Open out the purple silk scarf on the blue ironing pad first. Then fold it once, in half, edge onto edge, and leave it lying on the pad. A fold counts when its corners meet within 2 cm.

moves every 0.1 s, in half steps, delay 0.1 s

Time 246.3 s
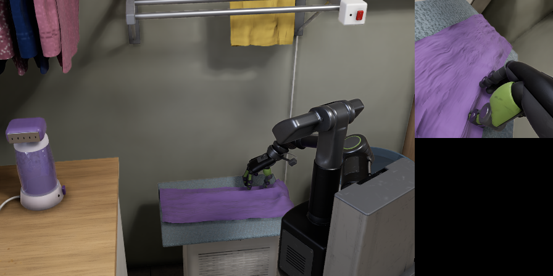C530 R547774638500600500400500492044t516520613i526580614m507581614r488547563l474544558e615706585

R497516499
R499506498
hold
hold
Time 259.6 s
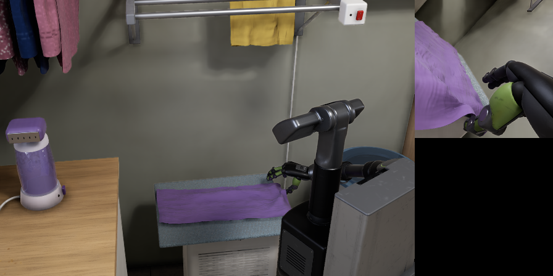C530 R567775642445582518422442525070t516507613i525593612m507593614r488546564l474544558e643717570

R493488485500490504500
R493488479500488504500
R496492477502488504500
R500494476502490504500
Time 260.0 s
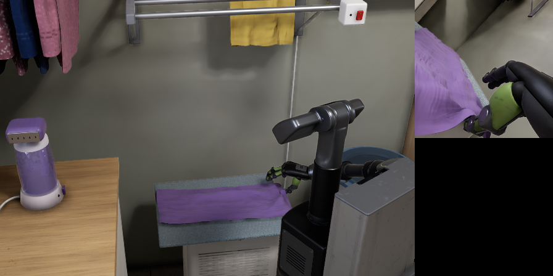C530 R566773640442580515422441521070t516507613i525593612m507593614r488546564l474544558e643717570

R500496476501490502500
R499494474501490502500
R498496477500490500500
R500496485
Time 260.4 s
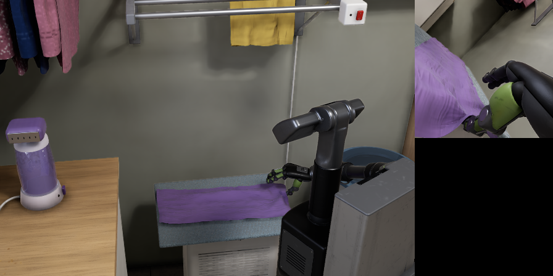C530 R566772635440579511422439514070t516507613i525593612m507593614r488546564l474544558e644718569

hold
hold
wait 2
R503506501498502496500
R504512505499504492500
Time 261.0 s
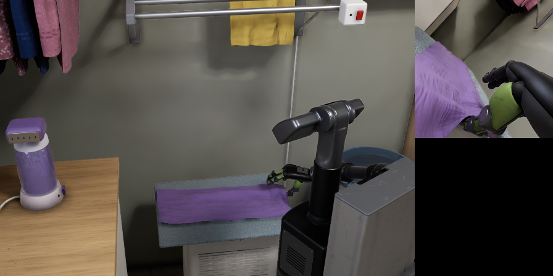C530 R566772633440579510422439513070t516507613i525593612m507593614r488546564l474544558e645719568

R505518506500504489500
R505518506500504489500
R506520504498506490500
R504520505499506492500
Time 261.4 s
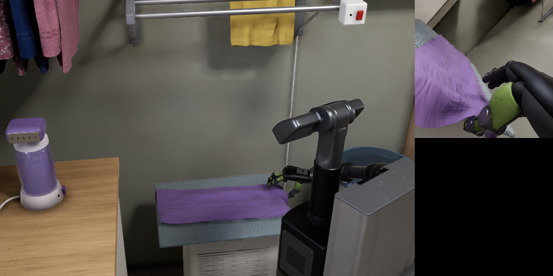C530 R568776635445583510418444515070t516507613i525593612m507593614r488546564l474544558e645718568

R503520503499506494500
R502520504499506494500
R502520504499508494500
R501518502499506494500
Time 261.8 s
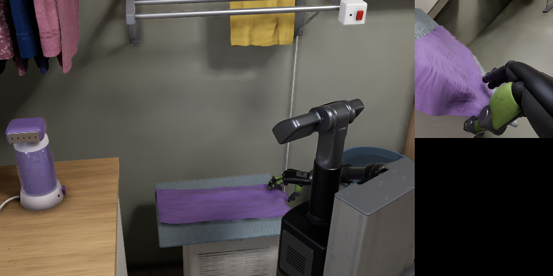C530 R569780636450586512417448519070t516507613i525593612m507593614r488546564l474544558e644718569

R502512499498504496500
hold
R500498500
hold
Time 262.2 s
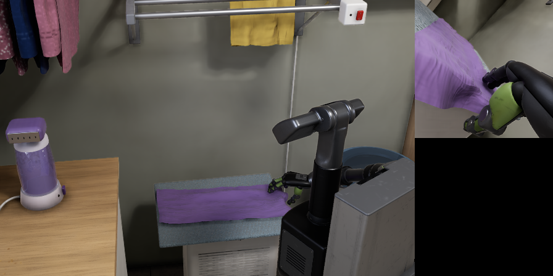C530 R569783636452587512416451523070t516507613i525593612m507593614r488546564l474544558e644718569

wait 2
R491502495501500497500
R485504491
R484498490503498501500
R490490492502498504500
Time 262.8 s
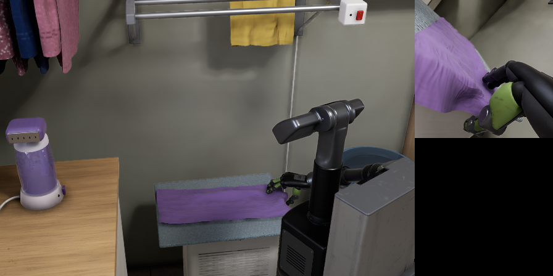C530 R567783635453588513415452522070t516507613i525593612m507593614r488546564l474544558e643717570

R496482491501496506500
R500476491501496508500
R505476491501496508500
R505476491501494508500
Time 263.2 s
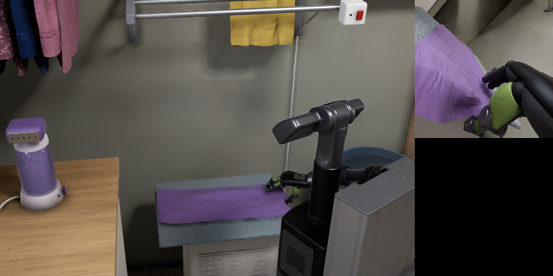C530 R567780634449585512417447520070t516507613i525593612m507593614r488546564l474544558e645718568

R502476495501492508500
R500474496502492510500
R498474496502492510500
R500478496501492508500
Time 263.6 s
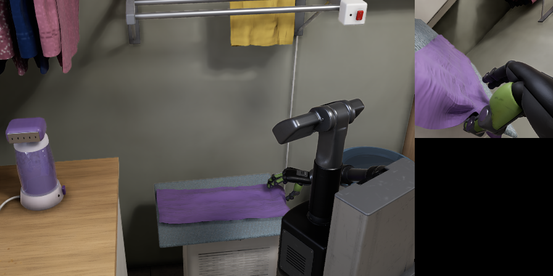C530 R567776633444582511419443515070t516507613i525593612m507593614r488546564l474544558e646720567

R499486498
R499494498
hold
hold
hold
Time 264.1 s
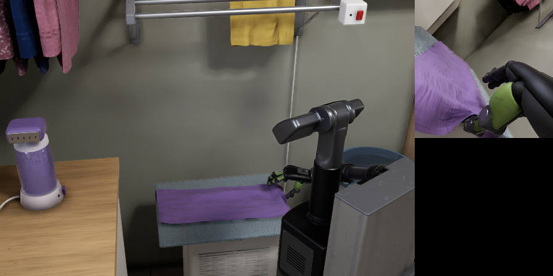C530 R567773632441580509421440512070t516507613i525593612m507593614r488546564l474544558e646719567

R501492497502496504500
R505486496501490508500
R506482495500488511500
R505482496500486511500
R504482494500486511500
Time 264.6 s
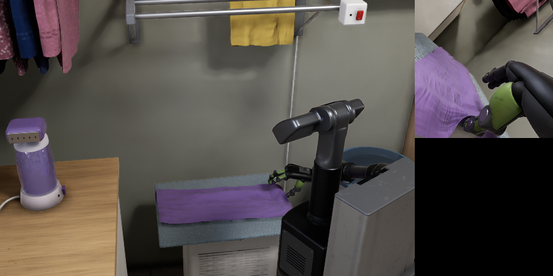C530 R568771632437578507423437509070t516507613i525593612m507593614r488546564l474544558e645718568

R504482494502488510500
R503482492500488509500
R503482492500488509500
hold
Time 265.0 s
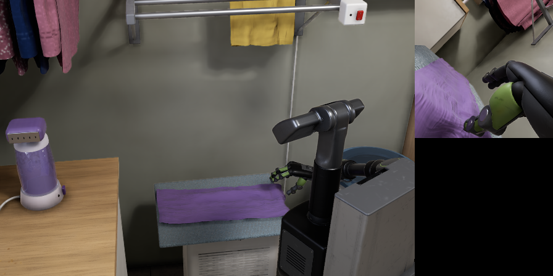C530 R569767631431572501428431501070t516507613i525593612m507593614r488546564l474544558e642716571

hold
R499498498
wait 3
R505498496500510500500t500507500i500496501m500495500
R509496491500522500500i500492501
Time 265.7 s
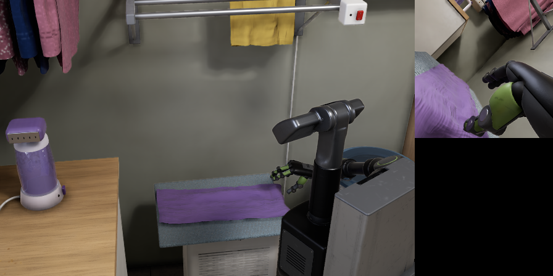C530 R569766630429571499429429499070t516507613i525593612m507593614r488546564l474544558e641716572

R513494490501532502500t500506500i500496501m500495500
R515492489502536504500t500504500i500498500m500495500
R520498491502538505500t500503500i500499500
R525506491504538509500
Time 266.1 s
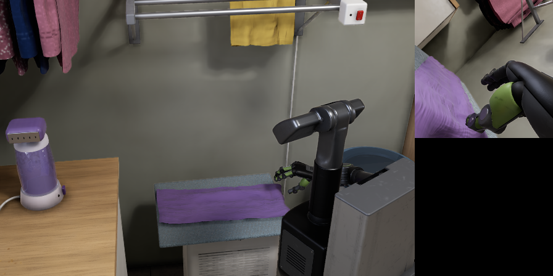C530 R571765629430570512431428512058t516513613i525587613m507587614r488546564l474544558e651726559

R526514490505538511500i500501500
R526520490504536514500i500501500
R523524492503528512500
R515528495504516509500i500499500
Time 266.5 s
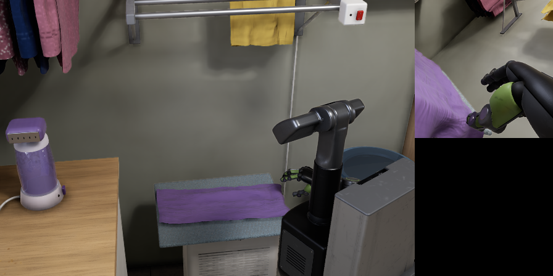C530 R576767628431565531440424526055t516515613i525587613m507585614r488546564l474544558e656736543

R510532498505508506500
R506536499504504505500t500506500i500501500m500497500r500500499l500500499
R504536498502502505500t500500501i500503500m500499500r499500500
R504538498502502504500t500499500i500499500
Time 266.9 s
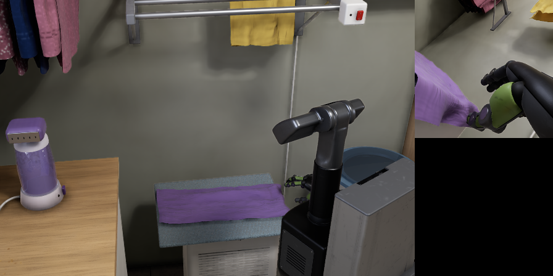C530 R579774628430559541449419530053t516516613i525587613m507584614r488546564l474544558e654743538

R504536498502500504500i500497501m500501500
R502532499502500504500i500496501l500500501
R502518499
hold
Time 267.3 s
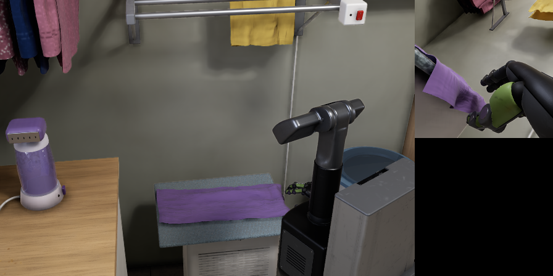C530 R580781628429556542451417529053t516516613i525585613m507584614r487546564l474544558e651748538

hold
hold
R492502501503500501500t500498500i500504499m500503500
R484506503503502503500t500492500i500509498m500508500
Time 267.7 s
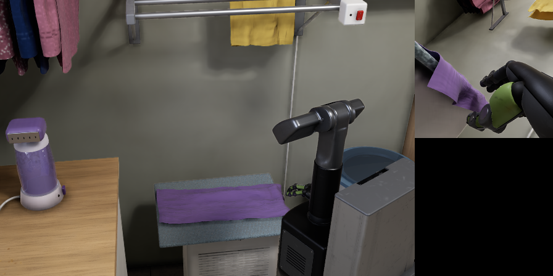C530 R580782628429556542452417529052t516515613i525583614m507584614r487546564l474544558e651748538

R478508505t500489500i500512498m500511500
R476508506501500502500m500508500
R473510508501500502500
R471510509503500501500
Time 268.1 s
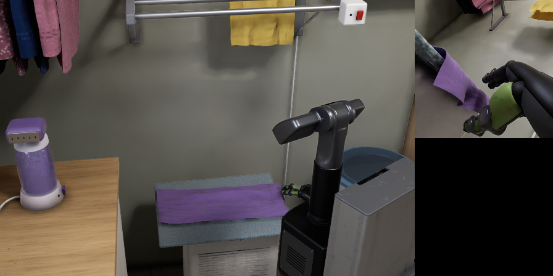C530 R576784629428554543454416528072t516506613i525593612m507595614r487546564l474544558e649751539

R469506509503500501500
R472502510
R474500511
R475500513
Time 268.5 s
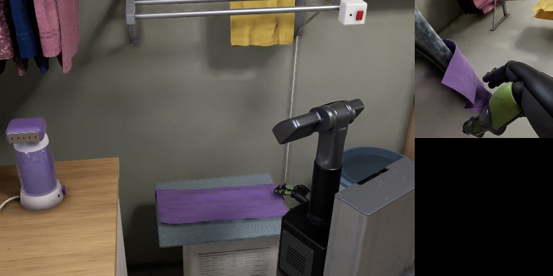C530 R570785631427553544454415527074t516504613i525595611m507595614r487546564l474544558e645754542

R475500513
R477500512
R485498507
hold
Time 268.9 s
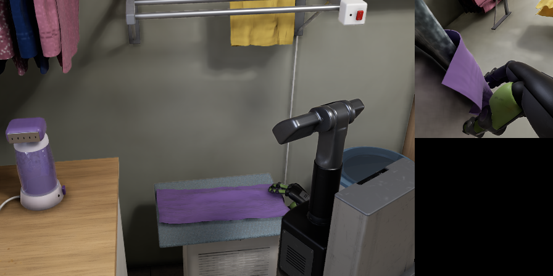C530 R565785634427553544454415527074t516504613i525595611m507595614r487546564l474544558e643756545

hold
hold
R500492500498500501500
R502484499
R507480501498498501500
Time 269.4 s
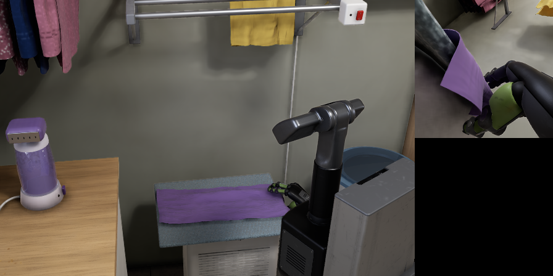C530 R565785634427553544454415527074t516504613i525595611m507595614r487546564l474544558e643756546

R512482503
R515482504500496500500
R513480505500494500500
R511478506500492500500
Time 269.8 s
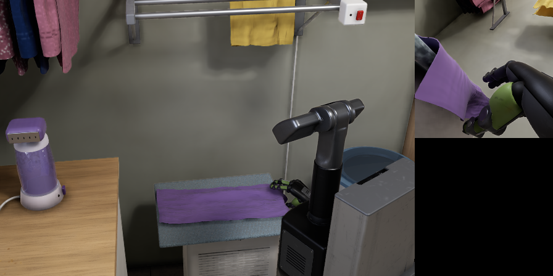C530 R568781634427553542454415527074t516504613i525595611m507595614r487546564l474544558e645753546

R508480503500492500500
R504478500500492500500
R503478501500494500500
R500484500500496500500
